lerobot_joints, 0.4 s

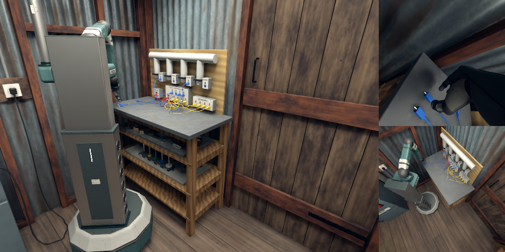R joints -3 66 106 -32 -29, 598 23 900, 14 -28 -95, 90 43 0, 16, tips 16 25 124, 15 69 125, 6 43 74. Torso joints 859. Base. Camera -1179 -460 1325, 93 -7 -35, -7 -100 1
{"j1.pos": -2.7, "j2.pos": 65.8, "j3.pos": 105.8, "j4.pos": -32.4, "j5.pos": -28.8, "grip.pos": 17, "thumb_x.pos": 15.8, "thumb_y.pos": 24.9, "thumb_z.pos": 124.1, "index_x.pos": 15.3, "index_y.pos": 68.6, "index_z.pos": 125.2, "middle_x.pos": 6.0, "middle_y.pos": 43.4, "middle_z.pos": 74.2, "t1.pos": 859.0, "forward.pos": 0.0, "left.pos": 0.0, "turn_left.pos": 0.0}

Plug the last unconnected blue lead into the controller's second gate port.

{"j1.pos": -2.0, "j2.pos": 71.1, "j3.pos": 101.6, "j4.pos": -33.5, "j5.pos": -28.3, "grip.pos": 16, "thumb_x.pos": 16.1, "thumb_y.pos": 24.8, "thumb_z.pos": 124.0, "index_x.pos": 15.4, "index_y.pos": 68.5, "index_z.pos": 124.7, "middle_x.pos": 5.7, "middle_y.pos": 43.8, "middle_z.pos": 74.0, "t1.pos": 859.0, "forward.pos": 0.0, "left.pos": 0.0, "turn_left.pos": 0.0}
